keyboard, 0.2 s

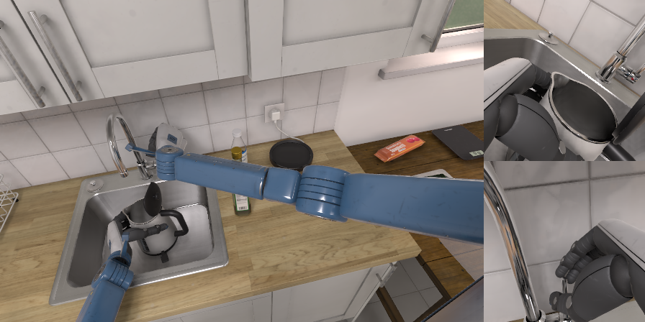R -378 663 773, -63 67 39, 27 -28 92, 26, tips 21 43 177, 29 90 178, 6 91 178, -18 92 173, -39 95 155. L -400 832 567, 42 49 77, 88 0 -48, 120, tips 21 7 178, 30 -133 179, 6 -136 178, -17 -134 173, -39 -135 151. Camera 805, -5 70 71, 100 7 0

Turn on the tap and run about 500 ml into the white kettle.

R> a1 z2 L> x15
